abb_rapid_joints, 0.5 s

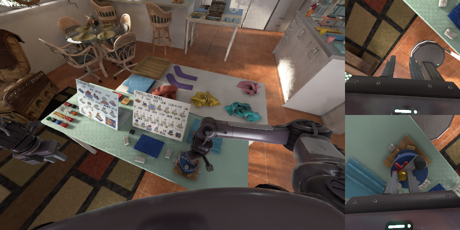R joints 50 48 -86 113 -75 -34 131, 325 -164 172, 1 0 -100, -31 95 0, 21. L joints 96 89 -104 108 -82 -3 -69, 370 451 322, 0 0 -100, 4 -100 0, 31. Torso joints 931. Base. Camera 129 -9 854, 60 -9 -79, -15 -99 0
T_ROB_R: MoveAbsJ [50.4,48.3,-85.7,113.3,-74.7,-34.2,131.2], vmax, fine, tool0;
T_ROB_R: g_MoveTo 20.8;
T_ROB_L: MoveAbsJ [95.5,89.4,-104.1,108.1,-81.5,-2.9,-69.0], vmax, fine, tool0;
T_ROB_L: g_MoveTo 30.9;
Set_torso [930.7];
Set_base [0.0,0.0,0.0];

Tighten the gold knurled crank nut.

T_ROB_R: MoveAbsJ [47.9,48.4,-82.7,113.1,-75.7,-35.0,151.8], vmax, fine, tool0;
T_ROB_R: g_MoveTo 32.1;
Set_base [-0.1,0.0,0.0];
